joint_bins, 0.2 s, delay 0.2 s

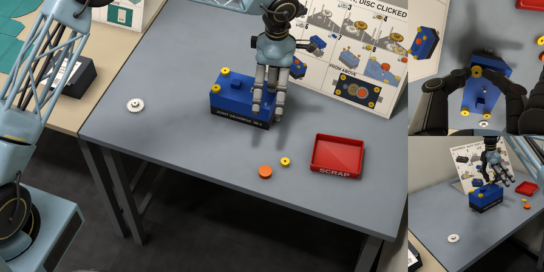R joints 7 52 -37 80 34 59 119, 749 -383 119, 0 0 -100, -98 -18 0, 20, tips 0 -21 176, 30 126 156, 0 22 177, -30 126 155. Torso joints 485. Base. Camera -259 -683 1291, 53 28 -80, 39 -92 -6

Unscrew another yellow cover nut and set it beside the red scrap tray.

137 124 144 128 113 124 65 8 128 128 128 128 128 128 128 128 128 128 128 128 128 128 128 128
